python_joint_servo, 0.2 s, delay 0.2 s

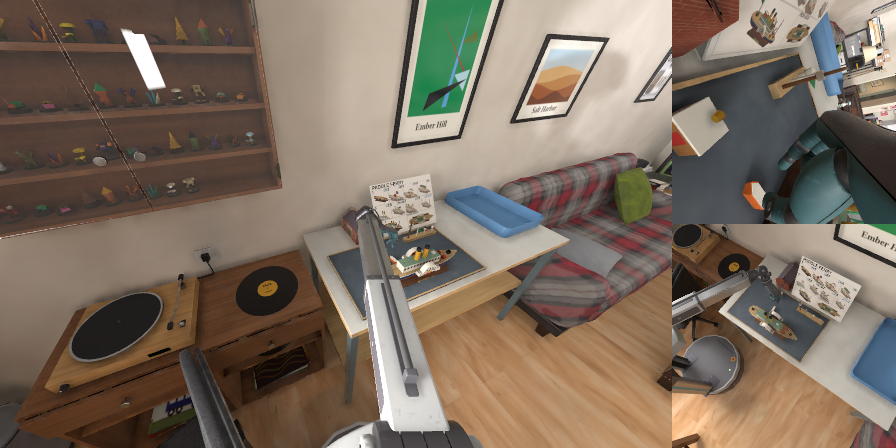R joints 19 86 304 -45 -87 51, 737 -378 73, -46 -11 -88, 23 -97 0, 12, tips 15 26 122, 16 69 123, 6 36 87, -8 31 78, -18 32 70. Torso joints 635. Base. Camera 37 142 812, 77 -26 -58, -32 -95 0
arm.servo_j([0.327, 1.496, 0.304, -0.791, -1.516, 0.893])
arm.gripper.move(0.012)
arm.move_thumb(0.015, 0.026, 0.122)
arm.move_index(0.016, 0.069, 0.123)
arm.move_middle(0.006, 0.036, 0.087)
arm.move_ring(-0.008, 0.031, 0.078)
arm.move_little(-0.018, 0.032, 0.070)
torso.move(0.635)
base.move(0.000, 0.000, 0.000)

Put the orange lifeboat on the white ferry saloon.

arm.servo_j([0.333, 1.485, 0.302, -0.790, -1.522, 0.914])
arm.move_thumb(0.015, 0.025, 0.122)
arm.move_index(0.015, 0.070, 0.123)
arm.move_ring(-0.009, 0.031, 0.078)
arm.move_little(-0.018, 0.032, 0.071)
